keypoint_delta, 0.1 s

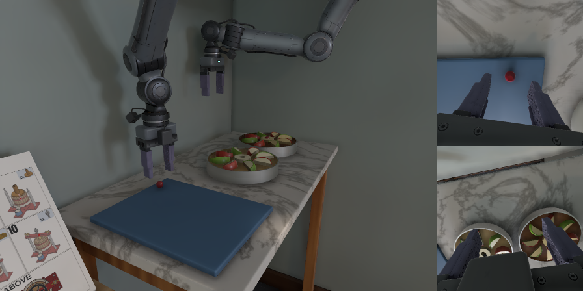R -21 121 1100, 0 100 0, 50 0 87, 94. L -158 285 723, 0 100 0, 69 0 73, 56. Base. Camera 351, 0 29 96, 100 0 0

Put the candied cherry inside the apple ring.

R500500500 L500507500497500497503500503
